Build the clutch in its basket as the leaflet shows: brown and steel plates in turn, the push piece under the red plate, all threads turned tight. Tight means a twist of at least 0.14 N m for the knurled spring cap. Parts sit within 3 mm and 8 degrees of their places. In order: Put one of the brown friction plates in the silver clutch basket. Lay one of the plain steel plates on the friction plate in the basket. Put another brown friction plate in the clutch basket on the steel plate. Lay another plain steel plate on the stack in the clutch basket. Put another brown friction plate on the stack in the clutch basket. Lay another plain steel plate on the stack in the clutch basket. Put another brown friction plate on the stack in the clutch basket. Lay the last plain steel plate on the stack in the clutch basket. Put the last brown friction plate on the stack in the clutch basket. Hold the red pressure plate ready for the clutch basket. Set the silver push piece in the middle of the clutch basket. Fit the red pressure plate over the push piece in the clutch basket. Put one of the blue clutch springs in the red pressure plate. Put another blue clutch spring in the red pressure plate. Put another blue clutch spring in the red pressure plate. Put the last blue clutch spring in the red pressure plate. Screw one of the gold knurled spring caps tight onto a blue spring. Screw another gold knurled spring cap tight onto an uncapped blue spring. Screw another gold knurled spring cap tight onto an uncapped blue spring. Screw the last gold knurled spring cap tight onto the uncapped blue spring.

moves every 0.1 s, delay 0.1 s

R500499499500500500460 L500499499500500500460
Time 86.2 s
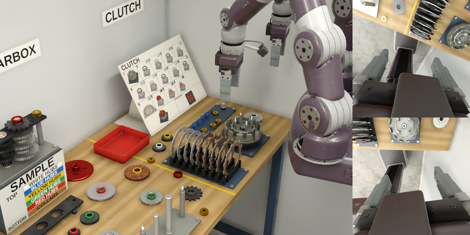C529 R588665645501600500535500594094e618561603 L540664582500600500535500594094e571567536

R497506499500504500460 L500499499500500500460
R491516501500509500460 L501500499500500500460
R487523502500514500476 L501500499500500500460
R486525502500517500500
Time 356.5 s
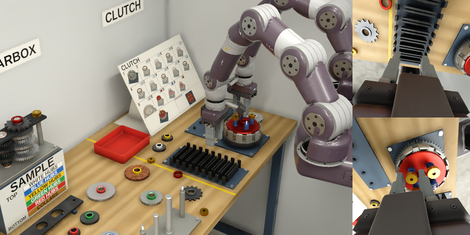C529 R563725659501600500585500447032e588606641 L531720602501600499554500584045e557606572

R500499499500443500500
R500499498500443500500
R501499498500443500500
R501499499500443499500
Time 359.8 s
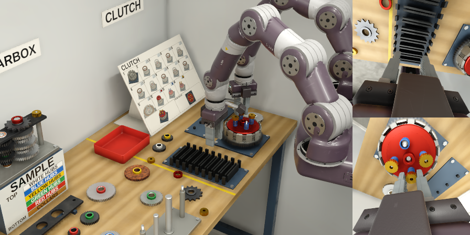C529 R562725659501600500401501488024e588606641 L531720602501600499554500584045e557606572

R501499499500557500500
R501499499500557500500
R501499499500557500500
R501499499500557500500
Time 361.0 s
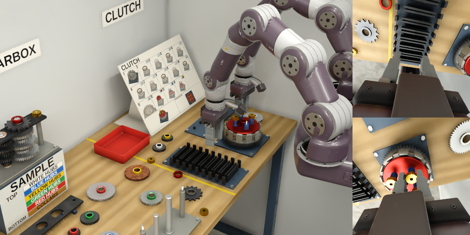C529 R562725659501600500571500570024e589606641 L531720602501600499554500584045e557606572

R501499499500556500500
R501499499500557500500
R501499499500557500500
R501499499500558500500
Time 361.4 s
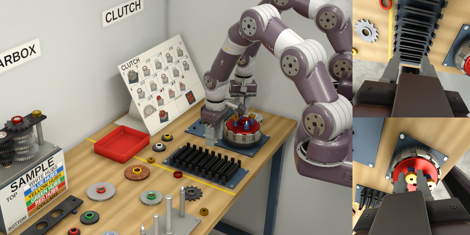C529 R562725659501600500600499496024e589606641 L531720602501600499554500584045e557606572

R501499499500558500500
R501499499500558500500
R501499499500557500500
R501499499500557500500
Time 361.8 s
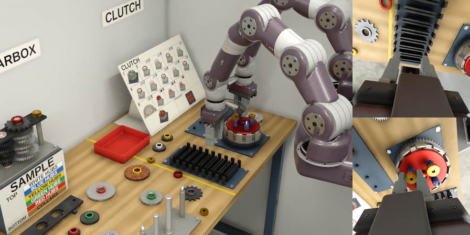C529 R562725659501600500564500423024e589606641 L531720602501600499554500584045e557606572

R501499499500557500500
R501499499500557500500
R501499499500544500500
R501499499500523500500
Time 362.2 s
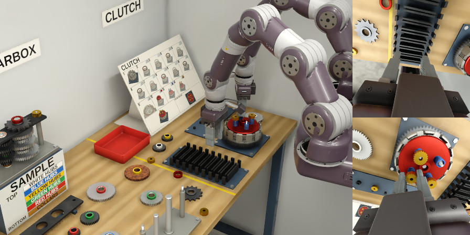C529 R562725659501600500487500401024e588606641 L531720602501600499554500584045e557606572

hold
hold
hold
R501499499500500500510
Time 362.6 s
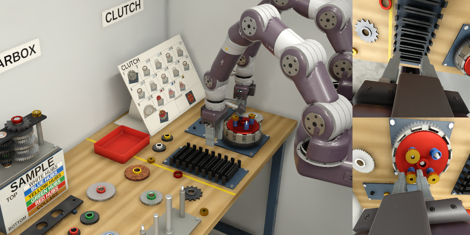C529 R562725659501600500467500406024e588606641 L531720602501600499554500584045e557606572

R501499499500500500508
hold
hold
R500499499500488500500
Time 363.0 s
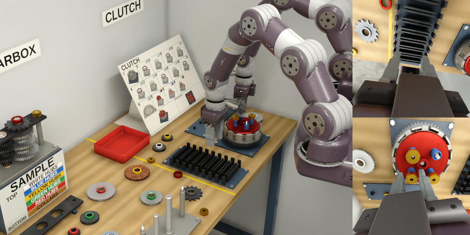C529 R563725659501600500467500406032e588606641 L531720602501600499554500584045e557606572

R500499499500467500500
R500499499500451500500
R501499499500445500500
R501499499500444500500
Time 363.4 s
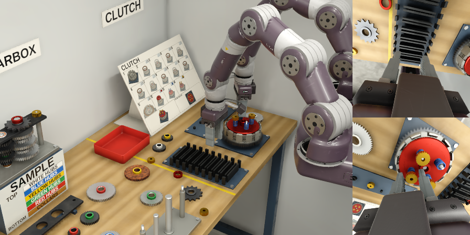C529 R562725659501600500517500401032e588606641 L531720602501600499554500584045e557606572

R501499499500444500500
R500499499500444500500
R500499499500444500500
R501499499500444500500
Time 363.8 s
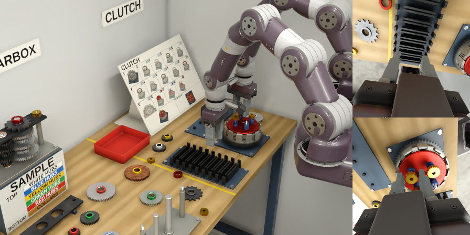C529 R562725659501600500583499445032e588606641 L531720602501600499554500584045e557606572

R501499499500445500500
R501499499500445500500
R501499499500444500500
R501499499500445500500
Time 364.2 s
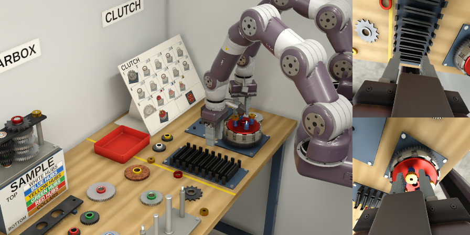C529 R562725659501600500598499521032e588606641 L531720602501600499554500584045e557606572

R500499499500444500500
R500499499500445500500
R501499498500445500500
R501499499500445500500
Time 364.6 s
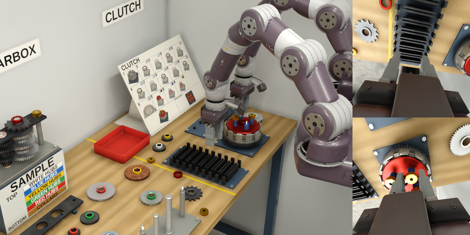C529 R562725659501600500552500585032e588606641 L531720602501600499554500584045e557606572

R501499499500444500500
R501499499500444500500
R501499499500444500500
R500499499501444500500
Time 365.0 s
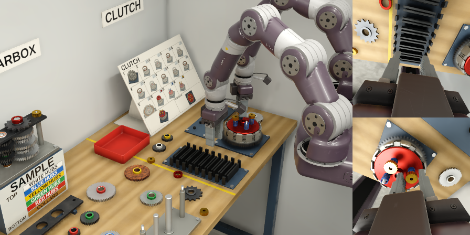C529 R563725659501600499474501597032e589606641 L531720602501600499554500584045e557606572

R500499499501444500500
R501499499500445500500
R501499499500445500500
R501499499500445500500
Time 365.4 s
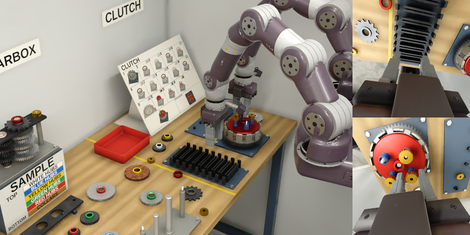C529 R563725659501600500412501548032e588606641 L531720602501600499554500584045e557606572

R501499499500444500500
R500499499500457500500
R500499499500478500500
hold
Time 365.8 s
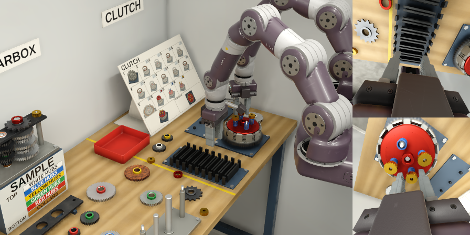C529 R562725659501600500402501482032e588606641 L531720602501600499554500584045e557606572

hold
R501499499500500500468
hold
hold
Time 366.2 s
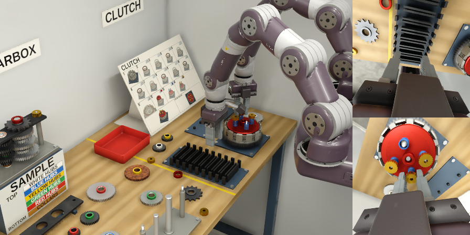C529 R562725659501600500402501480024e588606641 L531720602501600499554500584045e557606572

hold
R501499499501513500500
R501499499501534500500
R501499499500550500500
R501499499500555500500
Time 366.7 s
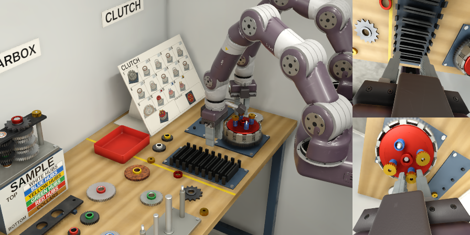C529 R562725659501600500400501502024e588606641 L531720602501600499554500584045e557606572

R501499499500556500500
R501499499500556500500
R501499499501556500500
R501499499501555500500
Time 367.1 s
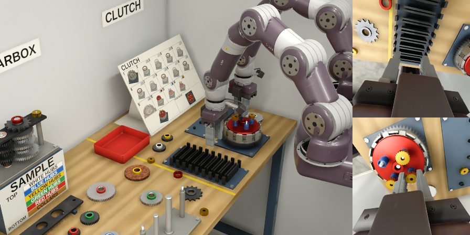C529 R562725659501600500432501574024e588606641 L531720602501600499554500584045e557606572

R501499499500556500500
R501499499500557500500
R501499499500556500500
R501499499500555500500
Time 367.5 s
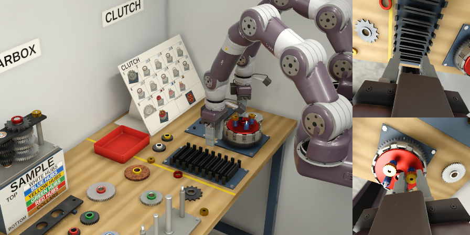C529 R562725659501600500507500600024e588606641 L531720602501600499554500584045e557606572

R501499499501556500500
R501499499501556500500
R501499499500556500500
R501499499500556500500
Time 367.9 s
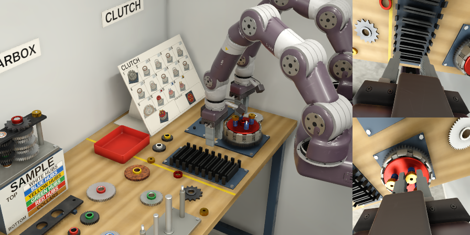C529 R562725659501600500577499564024e588606641 L531720602501600499554500584045e557606572

R501499499500556500500
R501499499500556500500
R501499499500556500500
R501499499500556500500
